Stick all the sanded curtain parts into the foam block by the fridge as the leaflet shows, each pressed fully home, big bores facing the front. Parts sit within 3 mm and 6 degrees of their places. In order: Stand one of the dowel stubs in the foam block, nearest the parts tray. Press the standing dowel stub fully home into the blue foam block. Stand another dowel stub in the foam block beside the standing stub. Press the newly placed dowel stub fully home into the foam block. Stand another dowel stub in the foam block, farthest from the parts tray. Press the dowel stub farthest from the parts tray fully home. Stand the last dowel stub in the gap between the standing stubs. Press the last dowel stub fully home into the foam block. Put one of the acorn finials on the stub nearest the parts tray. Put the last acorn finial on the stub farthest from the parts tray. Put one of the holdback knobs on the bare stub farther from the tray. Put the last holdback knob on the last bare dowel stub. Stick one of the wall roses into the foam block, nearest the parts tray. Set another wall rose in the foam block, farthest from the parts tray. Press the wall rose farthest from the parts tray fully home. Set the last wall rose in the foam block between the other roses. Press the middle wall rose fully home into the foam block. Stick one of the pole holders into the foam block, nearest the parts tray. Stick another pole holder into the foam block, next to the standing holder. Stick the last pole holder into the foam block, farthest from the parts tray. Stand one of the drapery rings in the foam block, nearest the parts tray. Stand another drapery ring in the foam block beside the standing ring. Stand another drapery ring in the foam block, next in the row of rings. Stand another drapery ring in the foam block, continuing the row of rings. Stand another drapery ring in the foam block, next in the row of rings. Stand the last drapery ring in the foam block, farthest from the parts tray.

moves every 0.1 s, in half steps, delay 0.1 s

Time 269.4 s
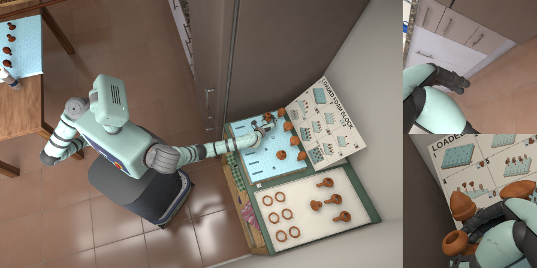C566 R586820420507531595600501492022t512521605i520555605m505556605e488817365 L335883430486594530438516423081t513510603i518411604m503410605e309792352

Rt502508498m500496499
R498498499
R500500500
R500504500501500502500
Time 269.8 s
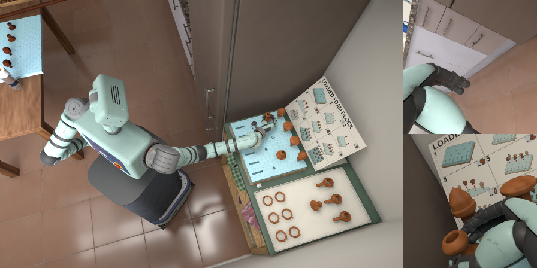C566 R586821420506530595600501493022t513521605i520555605m506556605e489817365 L335883430486594530438516423081t513510603i518411604m503410605e309792352

R500508500503500505500
R500508500
R500506500
R500506500
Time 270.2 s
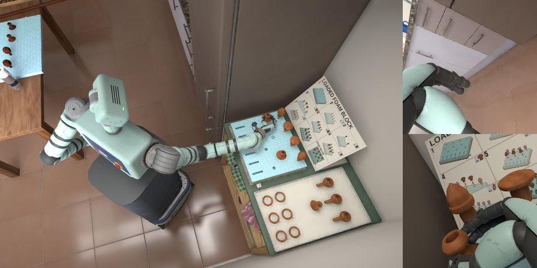C566 R586823420506529595600503493022t513521604i520555605m506556605e489817364 L335883430486594530438516423081t513510603i518411604m503410605e309792352

R500504500
R499502498
hold
hold
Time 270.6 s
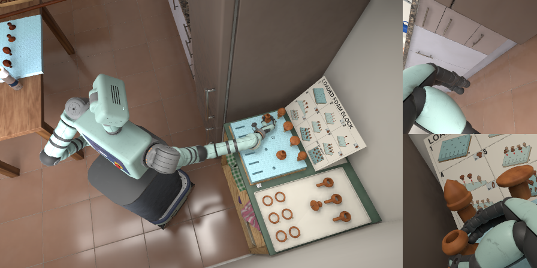C566 R586824420506529595600503493022t513521604i520555605m506556605e489817364 L335883430486594530438516423081t513510603i518411604m503410605e309792352

hold
R500506500t501515496i499493498m499493498
R500516500t502524492i498489496m499489496
R498520499t503527490i498487496m499487495
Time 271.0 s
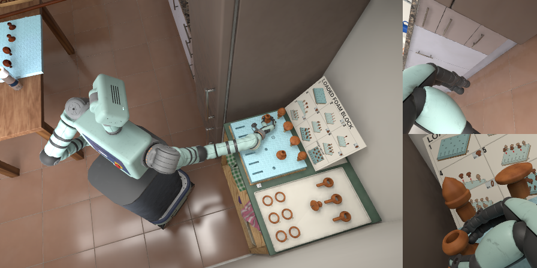C566 R586826420506529595600503493022t513522604i520554605m506557605e489817364 L335883430486594530438516423081t513510603i518411604m503410605e309792352

R498520499m499486495
R502520501
R502522501i498486495
Rt501526490
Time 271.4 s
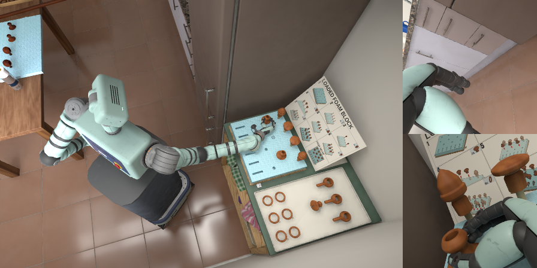C566 R586829420506528596600502493020t515523604i520554605m506557605e490817362 L335883430486594531438516423081t513510603i518411604m503410605e309792352

R502520501
hold
hold
R499502502
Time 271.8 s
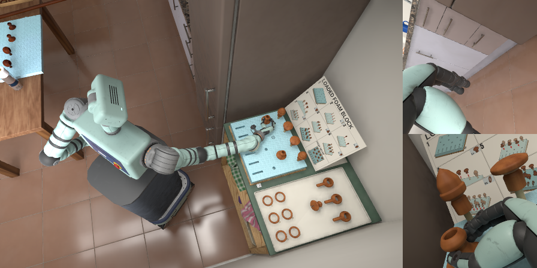C566 R586829420507528596600502493020t516523604i519553605m507557606e490817362 L335883430487594531438516423081t513510603i518411604m503410605e309792353

R499490502t499524491i499489496m498487494
R499490502t500522492m498487494
R498492499m498487495
Ri500489496m498488495
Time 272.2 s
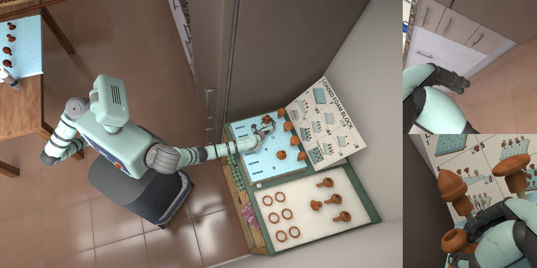C566 R586828420506529595600503493020t515523604i519553605m506557605e489817363 L335883430486594530438516423081t513510603i518411604m503410605e309792352

Rt501521493
hold
R500494500
R500492500
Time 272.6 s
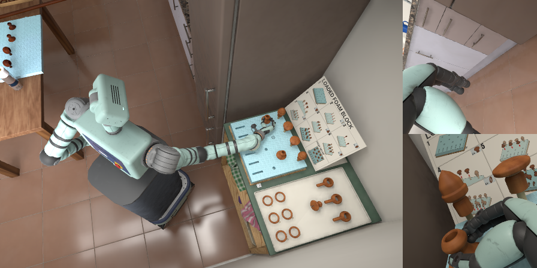C566 R586828420506529595600503493020t514523604i520553605m506557606e489817363 L335883430486594530438516423081t513510603i518411604m503410605e309792352

hold
Rt502522493i499490497m499489496
hold
hold
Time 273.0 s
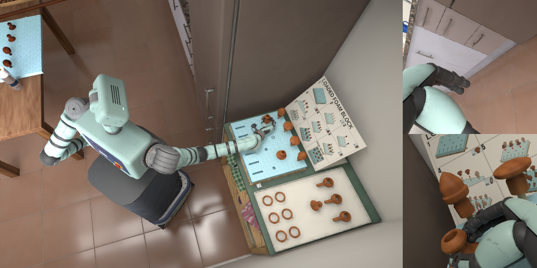C566 R586827420506529595600503493020t514523604i519553605m506557605e489817363 L335883430486594530438516423081t513510603i518411604m503410605e309792352

R498488499
R498476499
R498462499500498500500
R501454498500494500500t503521492i499489496
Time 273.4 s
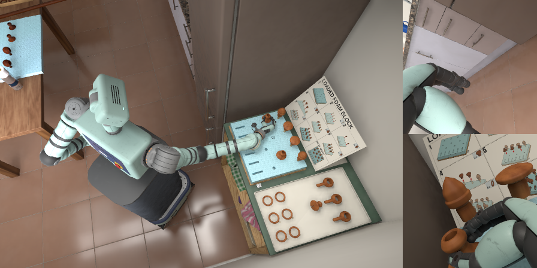C566 R586824420506529595600503493020t515523604i519554605m506557606e489817363 L335883430486594530438516423081t513510603i518411604m503410605e309792352

R504466501500476500500
R506484502500462500500e558476476
R504502499500466500500
R502512499500480500500
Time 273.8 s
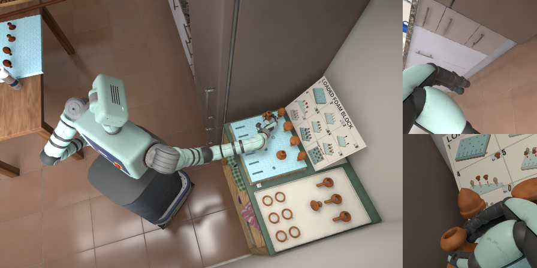C566 R587819420488529595599503512020t517523604i519554605m506557605e496814361 L335883430486594530438516423081t513510603i518411604m503410605e309792352

R501510498500490500500t499520493i499488496
Rt498514496i499491497m499493497
hold
hold
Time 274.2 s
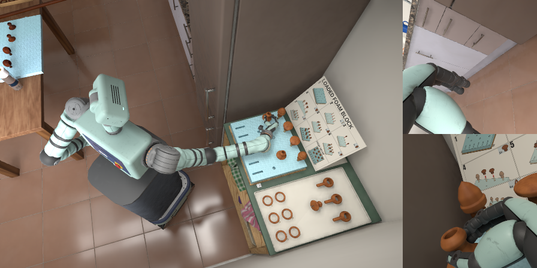C566 R587821420481529594598503519020t517523604i519554605m506557605e501812359 L335883430486594530438516423081t513510603i518411604m503410605e309792352

R495480509i500492498m499493498
R493460519
R490442528
R491430535t500516495i499491497m499492497
